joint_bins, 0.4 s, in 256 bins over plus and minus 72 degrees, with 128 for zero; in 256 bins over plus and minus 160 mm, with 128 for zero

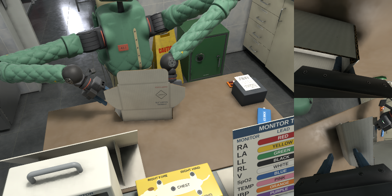R joints 109 75 -98 130 111 -56 73, 603 -239 91, 22 61 -76, 27 71 65, 62. L joints 128 32 -126 123 80 -50 73, 704 40 29, 45 -17 -88, 35 94 0, 8. Torso joints 443. Base. Camera 1475 -290 832, -72 20 -67, 34 94 -8

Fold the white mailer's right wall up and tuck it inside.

133 128 123 128 129 130 127 144 128 128 128 128 128 128 128 13 126 128 128 128
